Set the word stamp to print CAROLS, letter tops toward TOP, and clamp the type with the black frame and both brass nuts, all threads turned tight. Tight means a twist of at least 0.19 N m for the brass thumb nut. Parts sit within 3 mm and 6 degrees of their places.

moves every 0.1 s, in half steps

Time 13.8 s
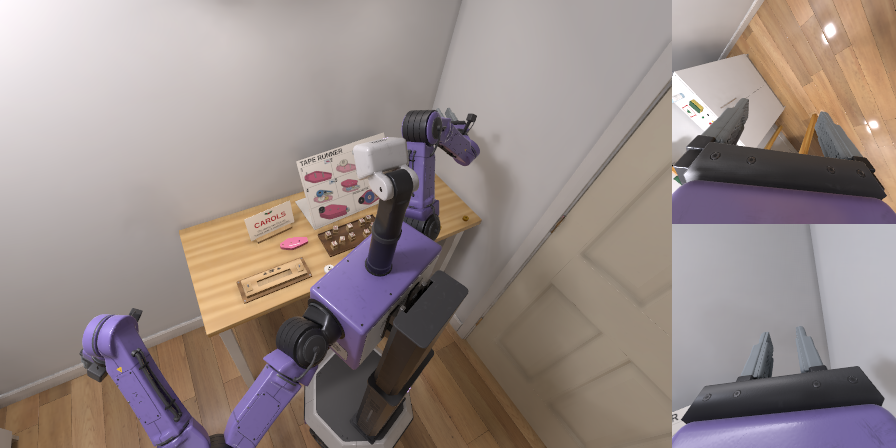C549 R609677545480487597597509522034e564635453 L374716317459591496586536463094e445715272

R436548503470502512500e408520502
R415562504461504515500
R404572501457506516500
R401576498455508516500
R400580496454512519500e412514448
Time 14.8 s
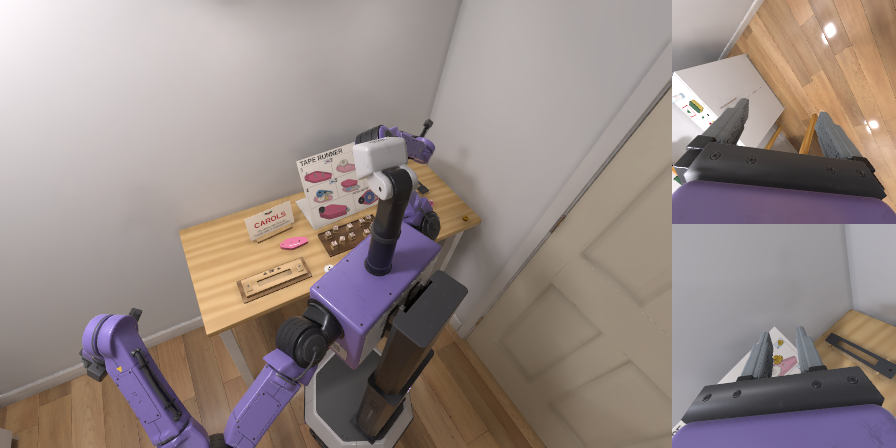C549 R574705542489538592593536496034e531641438 L374716317460591496586536463094e445716272

R412584459456524514500e533462433
R415584451456524514500e547458443
R419584442457526511500e549464455
R423584434457526509500e549470470
R427582429459528509500
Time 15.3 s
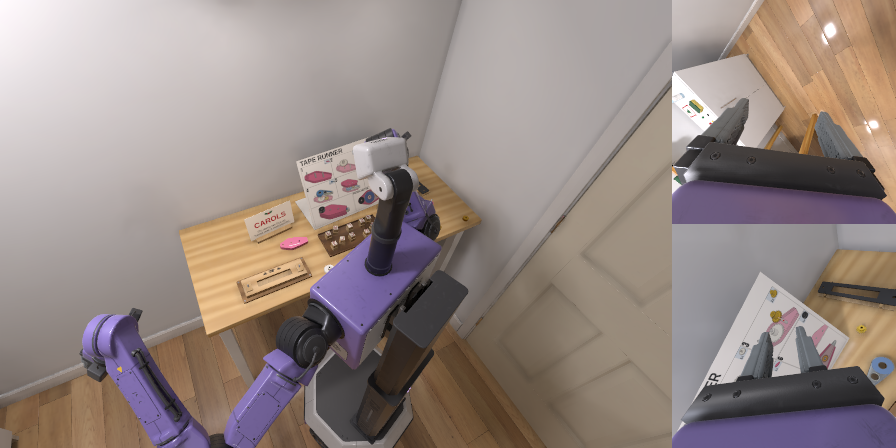C549 R557722532499563578587539469034e537635427 L374716317459591496586536463094e445716272

R432580423459530509500
R438580417460532506500
R443578411460534506500
R447578405461534504500
R452578402461536502500
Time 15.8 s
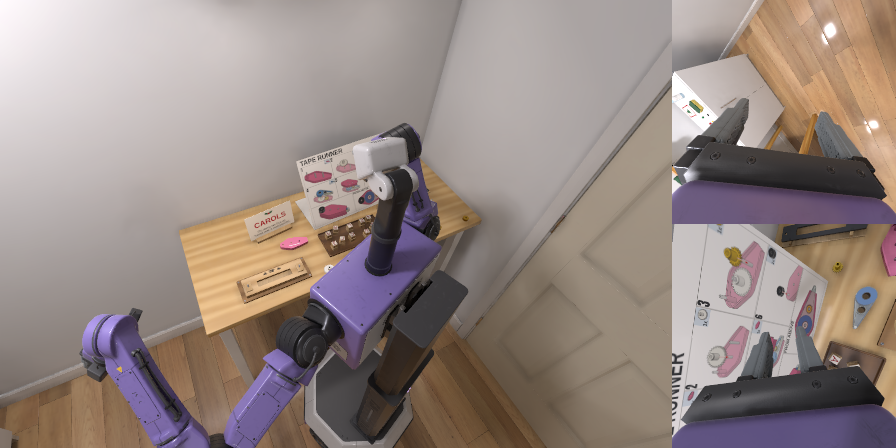C549 R544738516511581557575531441034e545631428 L374716317460591496586536463094e445716272

R456578399462536499500
R459580397462538499500
R462584401463538497500
R467588410465538496500
R475594422468538493500
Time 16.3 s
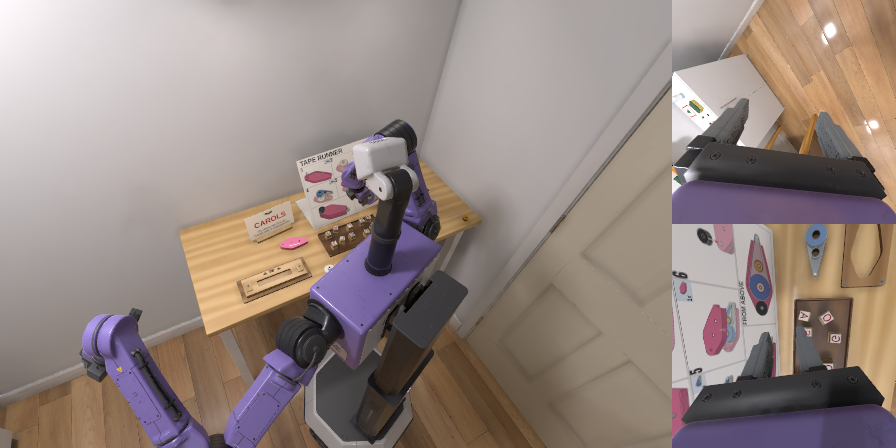C549 R536754496524592532557513419034e542634435 L374716317460591496586536463094e445716272

R482586443473532494500
R491570465479524494500
R497544482487514498500
hold
hold
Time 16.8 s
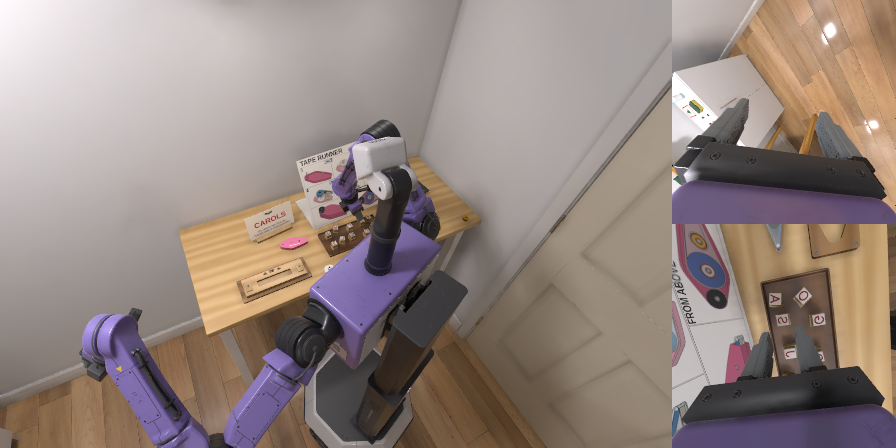C549 R534766489531594515543500410034e536641445 L374716317460591496586536463094e445716272

R500502500500502500500
R500500500
hold
hold
hold
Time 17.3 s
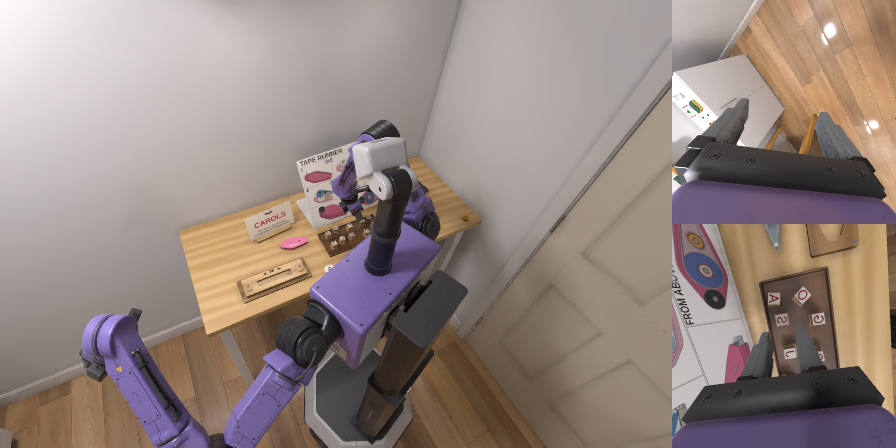C549 R534767489531594514542500409034e536641446 L374716317460591496586536463094e445716272

R510504505
R518512509
R528526516
R531540518
R526546515
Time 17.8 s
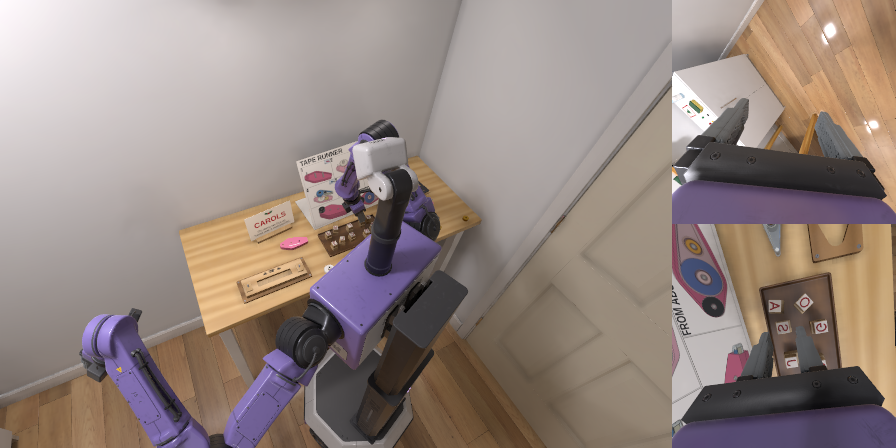C549 R537770490531594514542500409034e535643449 L374716317460591496586536463094e445716272

R516546510
R506540505
R500532500
R500520500
hold
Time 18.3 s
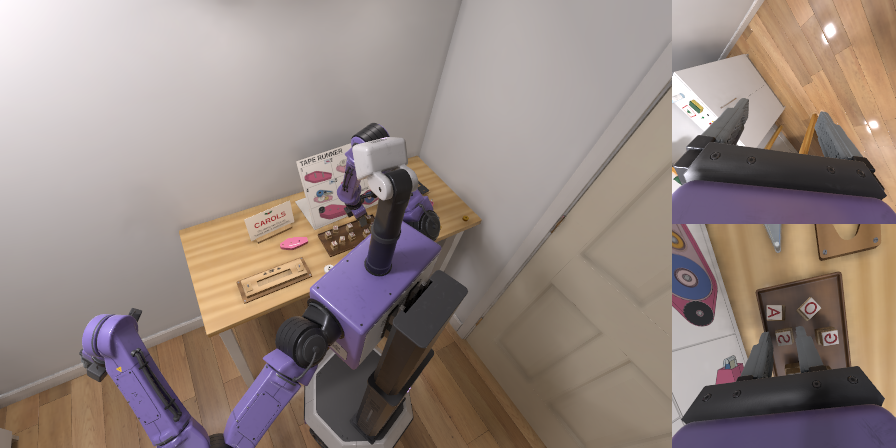C549 R539778492531594514542500409034e531648453 L374716317460591496586536463094e445716272

hold
R500500500500500500466
hold
hold
hold
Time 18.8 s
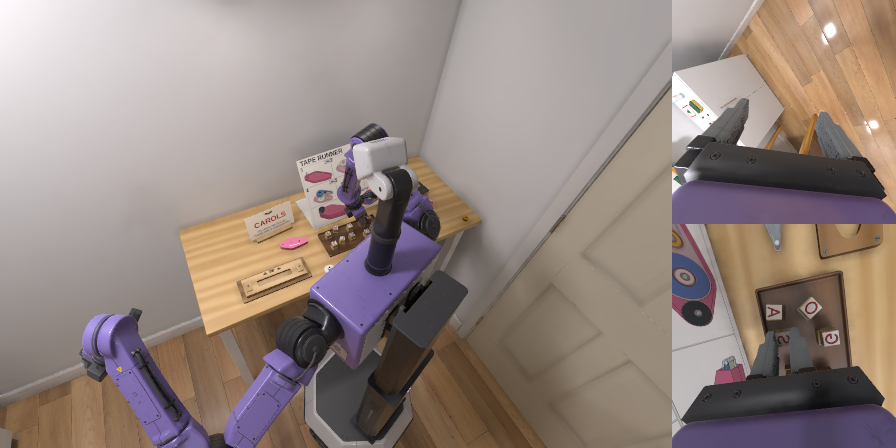C549 R539778492531594514542500409019e531649453 L374716317460591496586536463094e445716272

R502498499
R502490499
R502478499
R500456500
R500440500
R500438500
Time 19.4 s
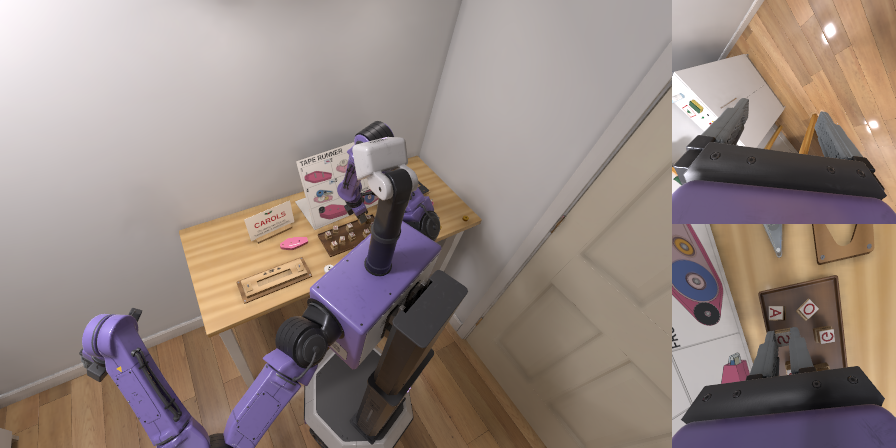C549 R539772492531594515543500409019e534645450 L374716317460591496586536463094e445716272

R500450500
R500470500
hold
hold
hold
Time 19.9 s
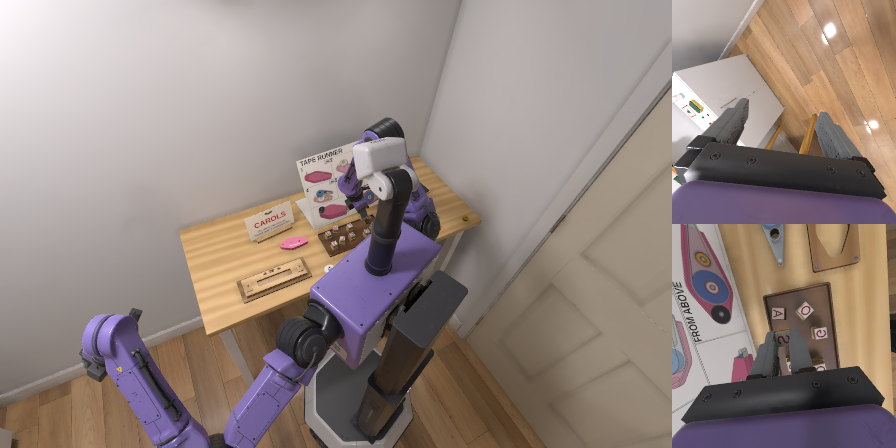C549 R539766492531594514542500409019e538640447 L374716317460591496586536463094e445716272

hold
R500500500486456494500
R500500500471414486500
R500500500459376482500
R501500502455364478500e561498548
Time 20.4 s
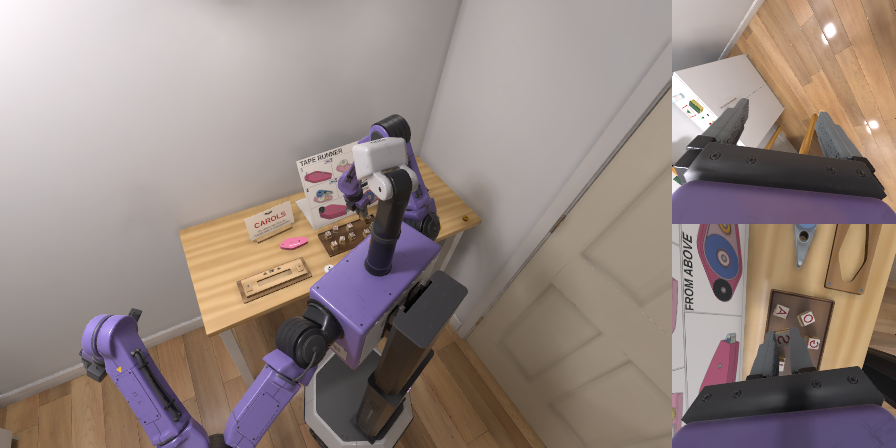C549 R539766491531594514577484438019e543640451 L374716317460591496586536463094e445716272

R501500502454360479500
R501500502454360479500
R498500501454358481500
R498498501457366482500
R497490499470398491500
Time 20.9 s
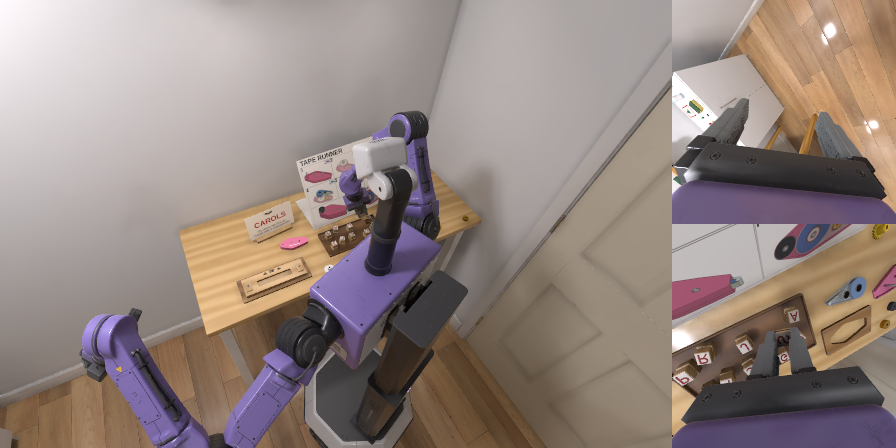C549 R539766492531594514588466533019e558642462 L374716317460591496586536463094e445716272

R494478495481436500500
R479462479489460512500
R460452458490468520500
R438456436489464526500
R424470417488462527500
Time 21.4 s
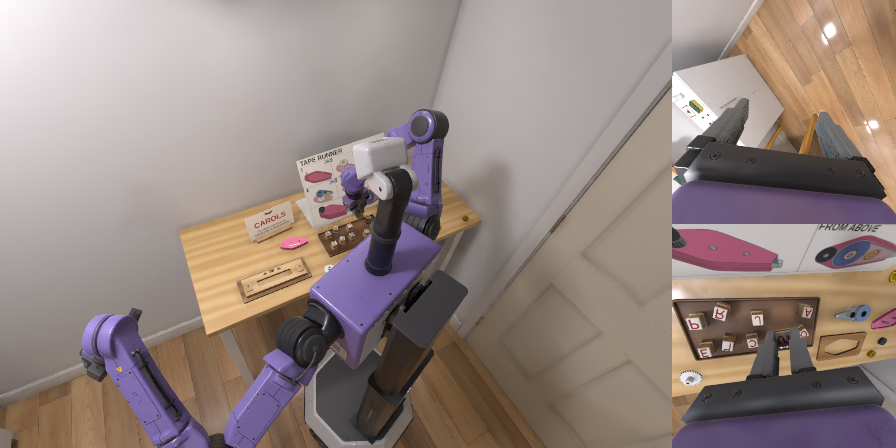C549 R532758485517598514576478562019e571639461 L374716317460591496586536463094e445715272

R412484406488458527500
R405494398488456523500
R397498394490452520500
R395500393491452519500
R389500394493452519500
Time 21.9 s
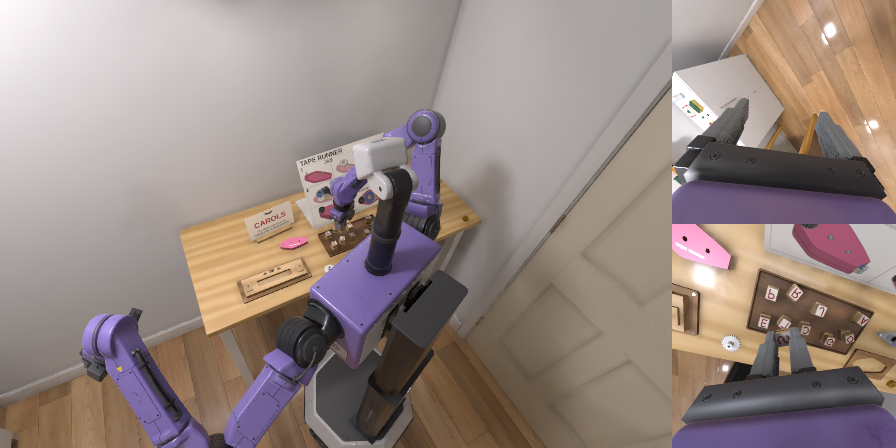C549 R513757465499599510554492584019e570639461 L374716317460591496586536463094e445715272

R388502397494452521500
R385502402496452522500
R384502404497452524500
R380500406498452521500
R376500407498450520500
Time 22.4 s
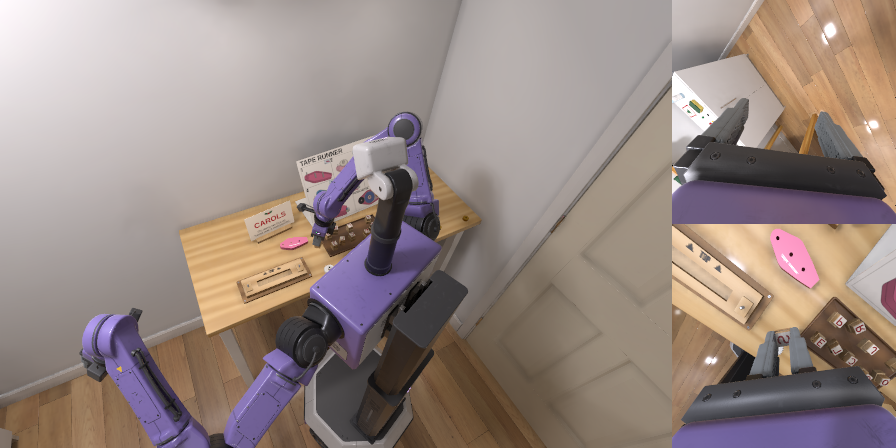C549 R490757446483598506525498597019e555641460 L374716317460591496586536463094e445715272

R373500408499450517500
R369500409498450515500
R366500412498450513500
R364500415497450511500
R363504419497448511500
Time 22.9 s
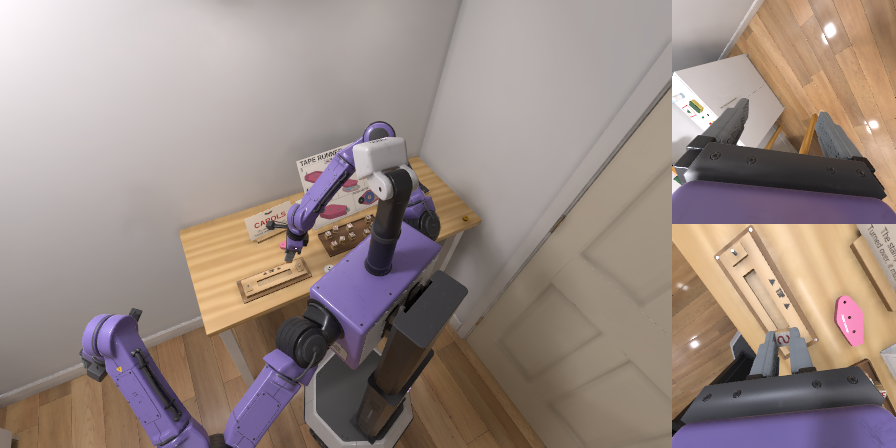C549 R464757429474597498490499599019e537648459 L374716317460591496586536463094e445715272

R365512423497450511500
R376534432495450512500
R396556443495454512500
R431566461495466510500
R462562478496478508500
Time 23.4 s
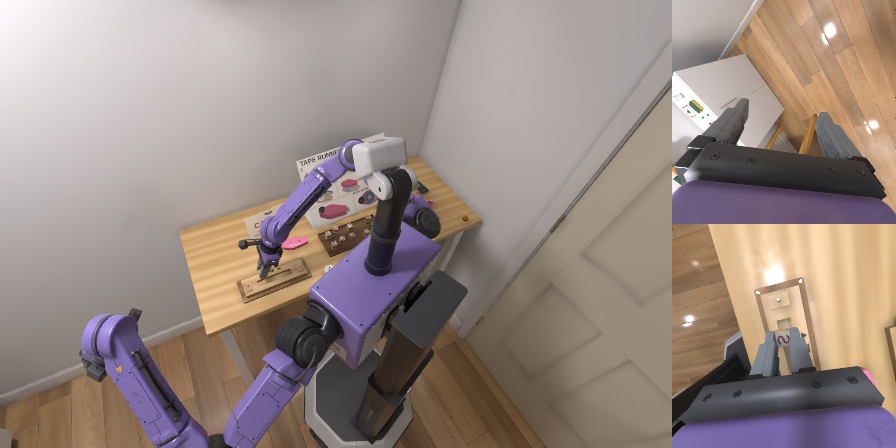C549 R443765417470595487460500592019e521666460 L374716317460591496586536463094e445716272

R486542490
hold
hold
hold
hold
R500500500500498500500
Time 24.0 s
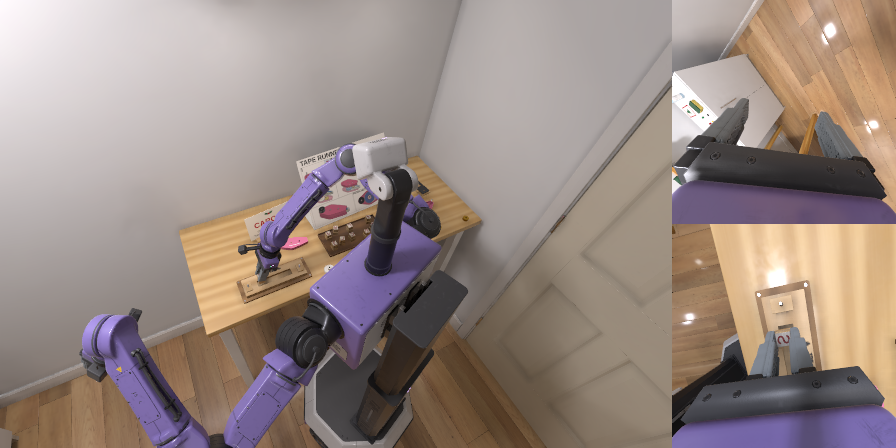C549 R442769416469594485457500590019e519670460 L374716317460591496586536463094e445716272

hold
hold
hold
R498504501
R496510501
R495514504
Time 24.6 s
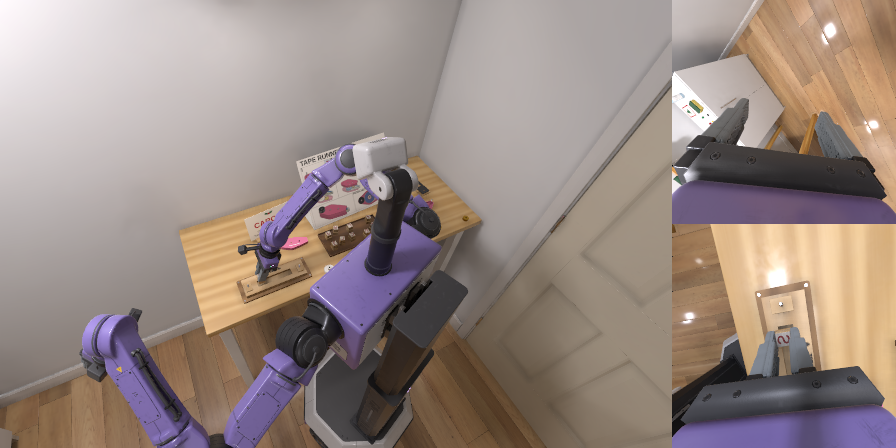C549 R442769416469594485456500590019e518670460 L374716317460591496586536463094e445716272

R497516503
R499516503
R500516500
R500516500
R500516500
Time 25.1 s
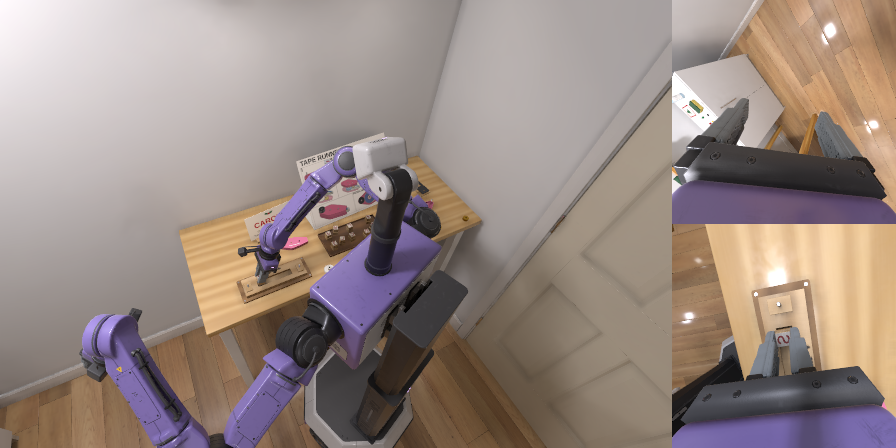C549 R441773417469594485456500590019e517672460 L374716317460591496586536463094e445716272

R497518499
R497518499
R497514499
R497512499
hold
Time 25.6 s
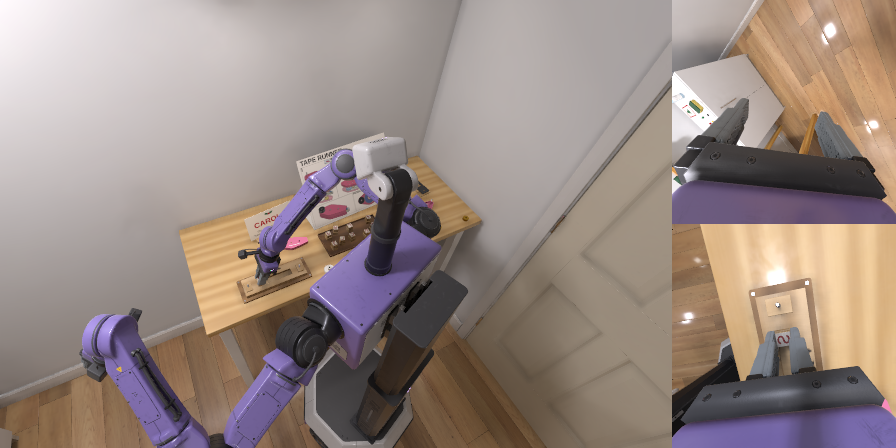C549 R441776416469594485456500590019e516674459 L374716317460591496586536463094e445716272

hold
R500502500
hold
hold
R500502500500500500510
R500502500500500500509
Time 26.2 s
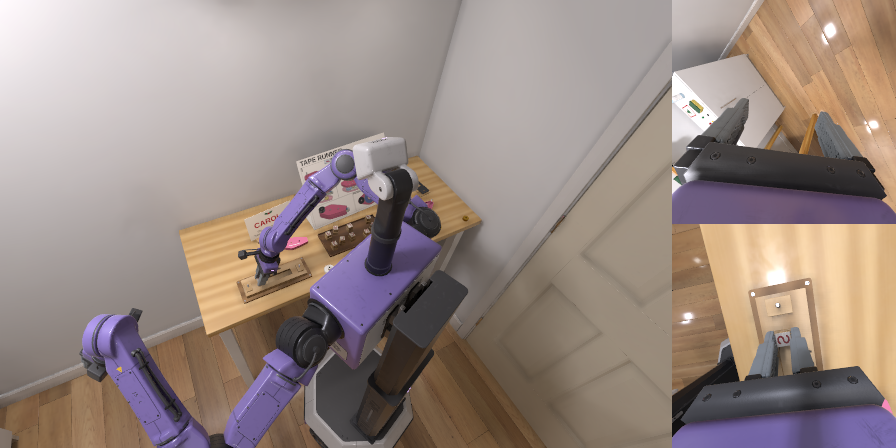C549 R441776416469594485456500590030e516674459 L374716317460591496586536463094e445716272

hold
hold
R500492500
R500476500
R506450506503502503500
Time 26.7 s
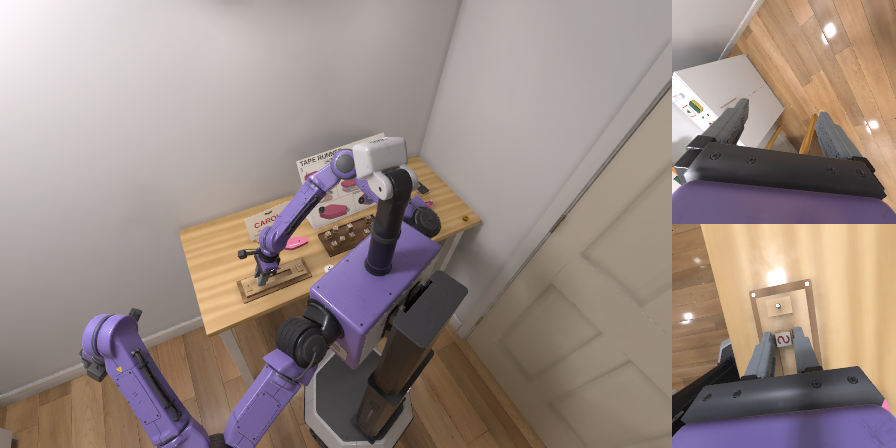C549 R441775416469594485456500590028e516674459 L374716317460591496586536463094e445716272

R514420517510506505500e535434497
R535410539518510509506e552406492
R560420565523514512500e569392487
R584446587523516514500e579392486
R600470599520516510500
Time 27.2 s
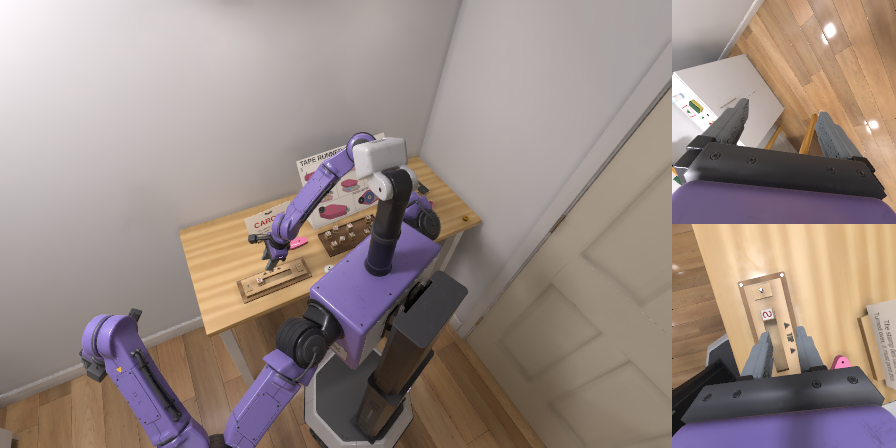C549 R450760427461592499464486592034e526657458 L374716317460591496586536463094e445716272

R611488601516516505500
R617498599512516498500
R622502596509516495500
R626502593506514492500e589468524
R628502588506514492500e594474527
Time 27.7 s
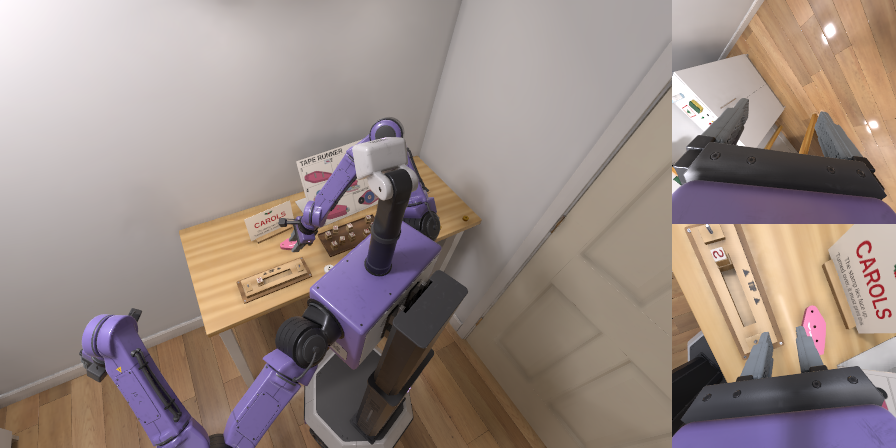C549 R473759446462592510473479594034e543644458 L374716317460591496586536463094e445716272

R631502583506514492500e598478524
R633504578505516488500e598482517
R634504571502514480500e599488515
R631504562495514470500e601500523
R628506552486512462500e606522538
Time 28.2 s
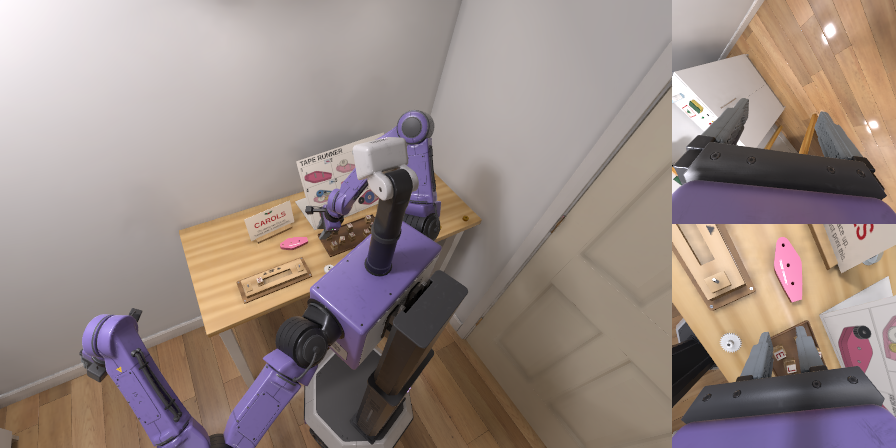C549 R499759461474595514480480596034e563641463 L374716317460591496586536463094e445716272

R623516543479510459500e609550560
R621532537475510460500e609580575
R602544531476508464500e588590573
R572550521483508472500e548576558
R541542510490504480500e511548536
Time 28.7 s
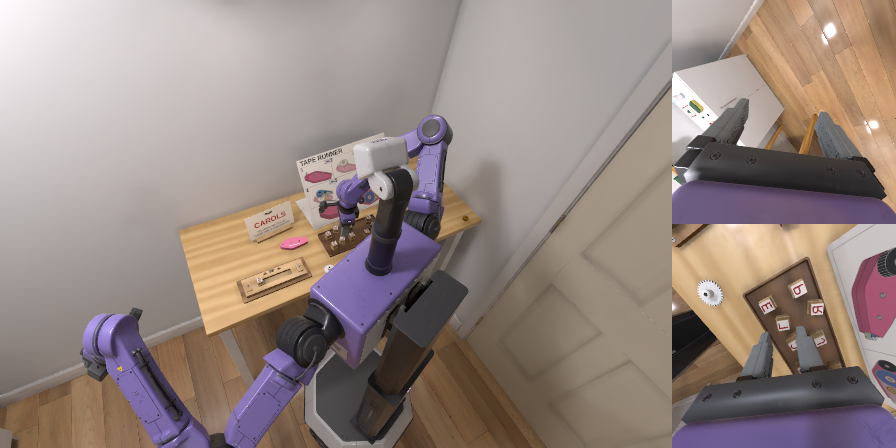C549 R519766467497600501484499599034e583654475 L374716317459591496586536463094e445716272

R518526505e493522519
Re494508506
hold
hold
hold
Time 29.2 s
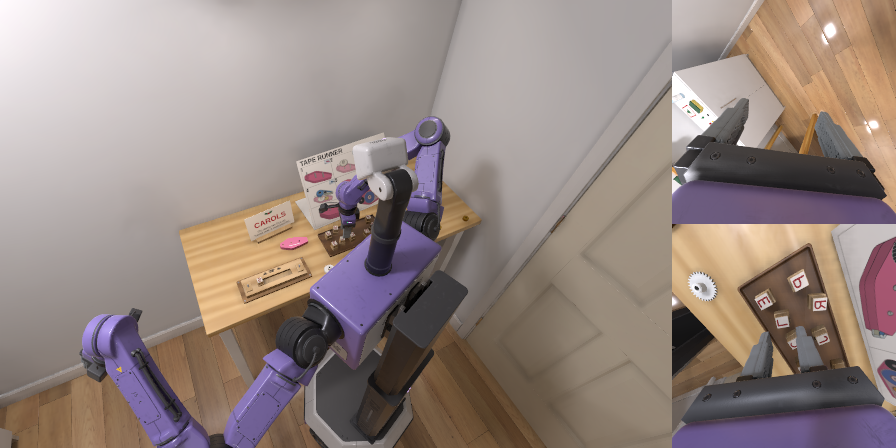C549 R520768468500600500484500599034e582657478 L374716317460591496586536463094e445716272

R500500500
hold
hold
R495514497
R491530497
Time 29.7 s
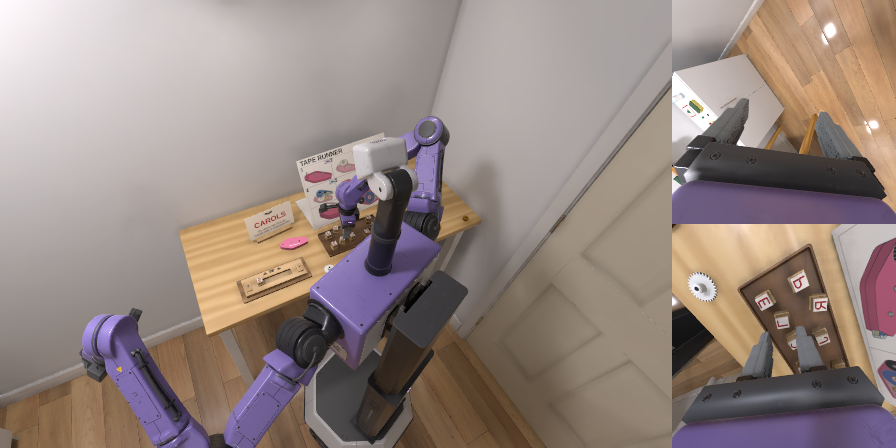C549 R520769468500600500484500599034e582657478 L374716317460591496586536463094e445716272

R491546497500502500500
R491554499
R495550497
R499542498
R500526500
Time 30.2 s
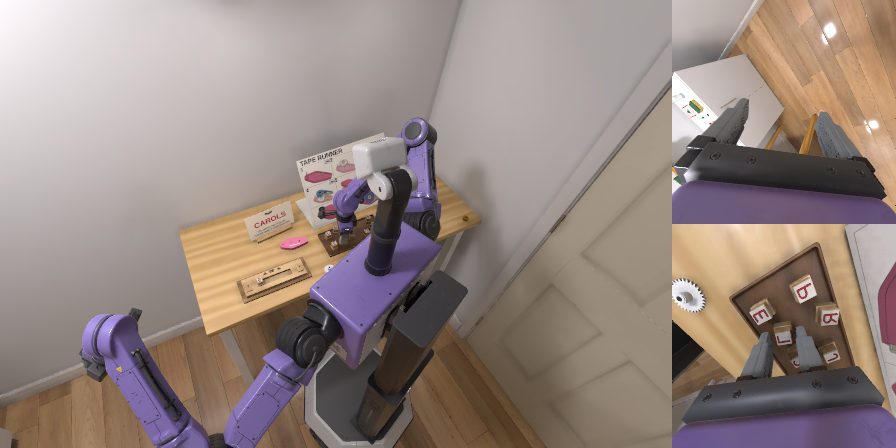C549 R518778467500600500485500599034e573661481 L374716317460591496586536463094e445716272

hold
R500504500
R500500500501500502466
hold
hold
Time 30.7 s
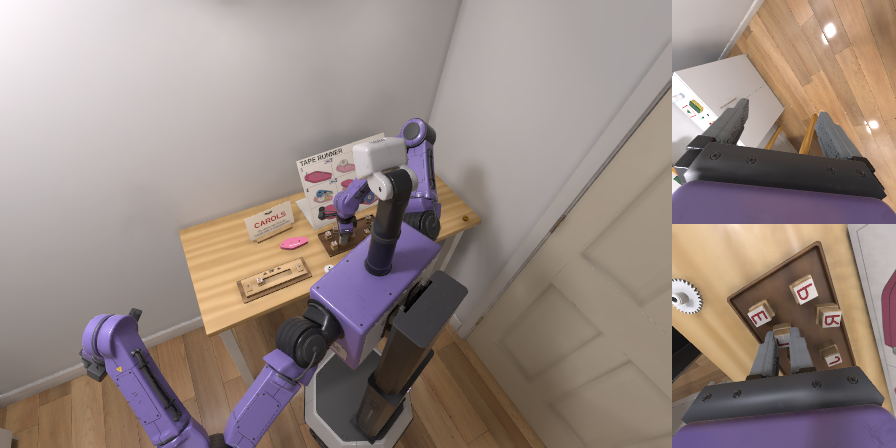C549 R518779467500600500485500599020e572661481 L374716317460591496586536463094e445716272

R502500499500500500500
R500498500
R500490500
R500476500
R500456500
R500440500e541478483
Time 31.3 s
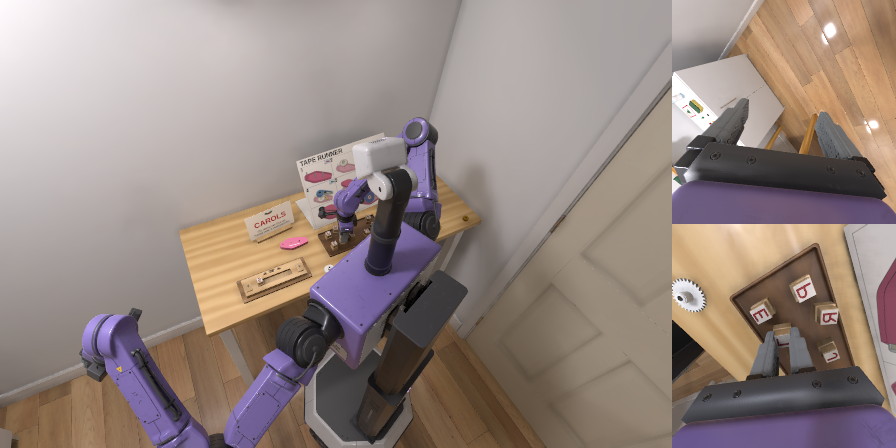C549 R518776467500600500485500599019e575660480 L374716317460591496586536463094e445716272

R500440500e541478483
R500450500e533484485
R500470500e518490490
Re509496495
hold
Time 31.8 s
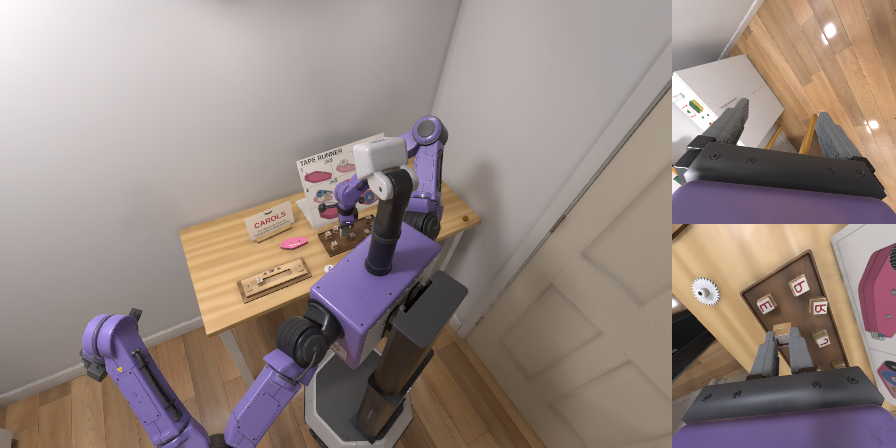C549 R518767467500600500485500599019e581657478 L374716317460591496586536463094e445716272

hold
hold
R498486501503498501500
R491472499506498505500
R467452489511494513500
R443442480517492522500
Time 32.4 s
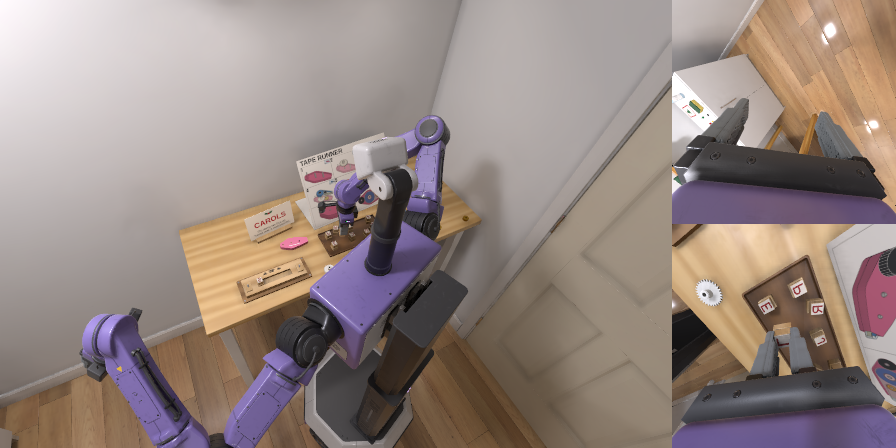C549 R517764467497600502484497599019e582655476 L374716317460591496586536463094e445716272

R418450471522490531500
R401466466522490537500
R393482458518490538500e433476486
R386492452514488538500
R383496442505486530500
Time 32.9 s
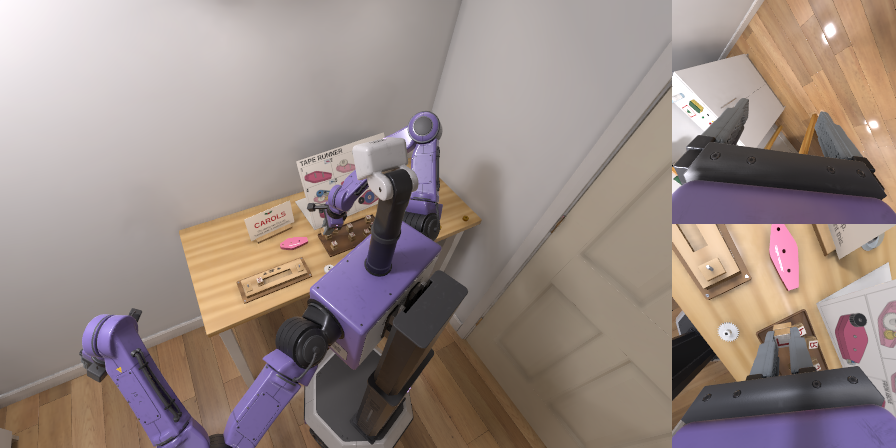C549 R498757460475596516480479596019e572648471 L374716317460591496586536463094e445716272

R378498433498486521500
R376498426494486514500
R376500419493486511500e390516484
R379500414492484509500e395520480
R382500411492484507500e399526477
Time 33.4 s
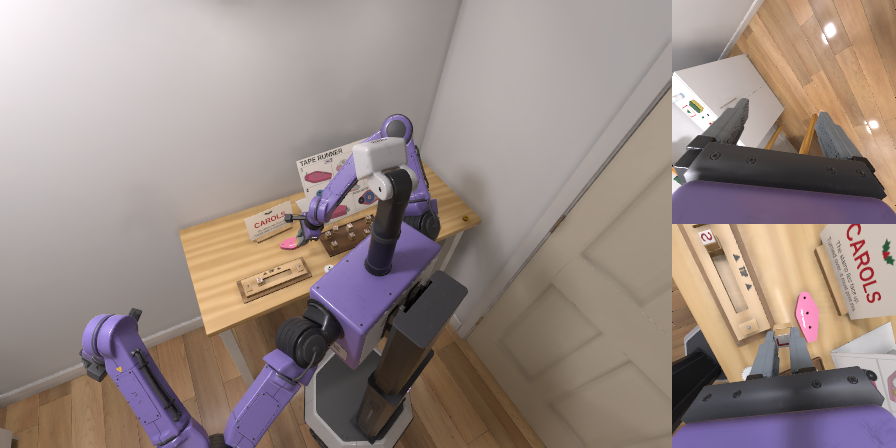C549 R475757446464593511473478594019e550649468 L374716317460591496586536463094e445716272

R387500408492484500500e399530473
R393502406491486492500e399540471
R402506407491488480500e396554470
R414514414492488467500e396566468
R432528425493490458500e398576463
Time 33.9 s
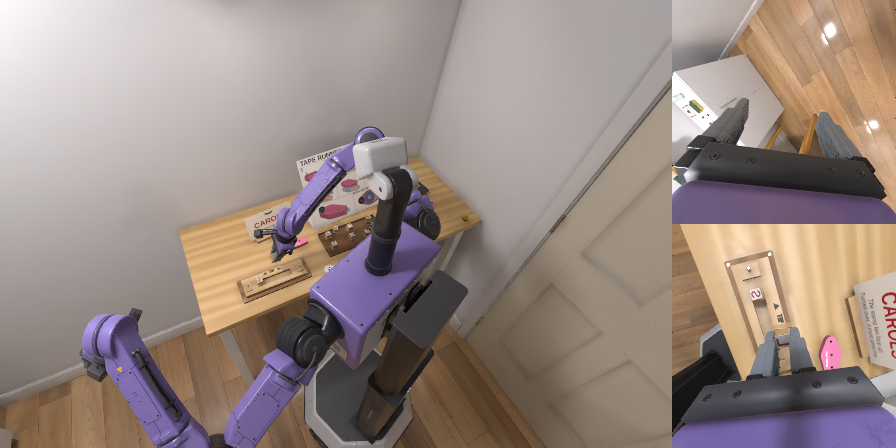C549 R454757429471596504463485592019e529657462 L374716317459591496586536463094e445716272

R452542440494490456500e403582459
R474556456497492457500e418580461
R487564473499494463500
R498562486499496475500
R501554496
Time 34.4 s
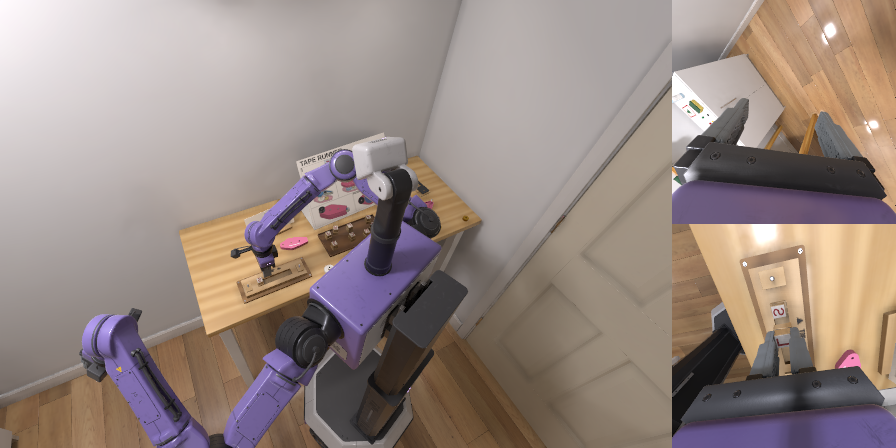C549 R447768420499600500456499590019e513673455 L374716317460591496586536463094e445715272

R502534499
hold
hold
hold
R500502500
hold
